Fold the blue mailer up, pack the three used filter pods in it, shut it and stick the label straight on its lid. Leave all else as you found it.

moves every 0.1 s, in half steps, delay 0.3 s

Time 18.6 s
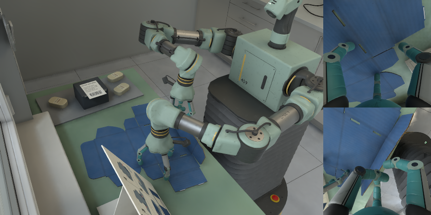C539 R521686476491600496595510528022t500512621i520511633m481511633e492631540 L504702425502600496538496408110t500560647i555468647m443467646e568649402

R411492511498566488500t500497500 L446474513492520520500t500496500i490506495m510507496
R400502503497566490500 L437482509492524523500t500494500i496502498m504503499
R392512496498564492500 L433486506492524523500t500489495i497502497m504502497
R390518493496562493500 L433488506490526523500t500493499i491505497m510506496
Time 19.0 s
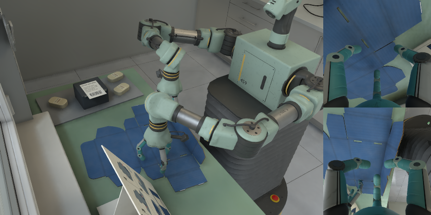C539 R511684479498600496600502498036t500475633i523513632m477513633e491633548 L502698427501600493535493407085t500552647i543475647m456474646e566646405

R389520491497560495500 L431488507490526523500t500498501i499501499m502501498
R388522489495558496500 L431490507490526523500t500496499i497502499m503502499
R387524487495558496500 L431490507488524524500t500487495i490506496m510505497
R387524487497558495500 L432490504488524524500t500498500i499500500m501500500
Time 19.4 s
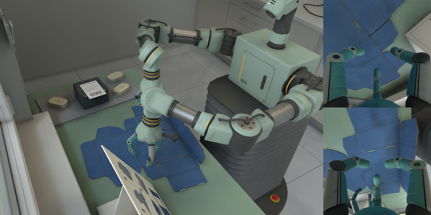C539 R496684479502600495593496463038t500473633i523513633m477513633e490636552 L492696428489599490524493403067t500543644i535480643m465480643e563645409

R387522487497558495500 L433490506485524524500t500496499i495503498m505503498e478500532
R390524488497558495500 L432490504485524524500t500506499i508495502m492495502
R397528489497554495500 L432490504484524522500
R404532490497550495500 L433490506484524522500t500504499m493496502
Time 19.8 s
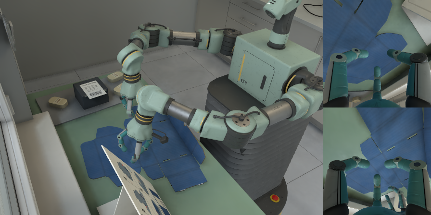C539 R476688477504600491574491433038t500473633i523513633m477513633e490639550 L479694429474596486511489401047t500534642i526485640m474485640e560646413

R417540492497544495500 L433490506484524522500
R433546493498536496500 L436490507484522522500
R457536496499524498500 L454492504486516516500
R478520498 L474494502
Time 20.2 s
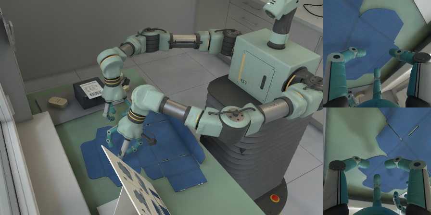C539 R461692475505599489553488416038t500473633i523513633m477513633e491642543 L469693430463591483501482402060t500539642i532481641m468481642e558646418

hold
hold
hold
hold
